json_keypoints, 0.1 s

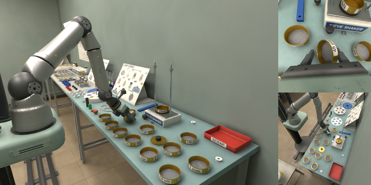R 532 87 28, 62 -7 -78, 12 -98 18, 73. Base. Camera 44 -810 500, 51 81 -29, 84 -54 -3
{"arm": {"points": [458.3, 95.5, 121.7, 527.0, 132.6, 19.5, 537.8, 41.8, 35.9]}, "base": [0.0, 0.0, 0.000]}

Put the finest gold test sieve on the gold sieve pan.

{"arm": {"points": [463.7, 83.4, 122.6, 527.5, 132.3, 20.5, 544.6, 34.7, 33.2]}}
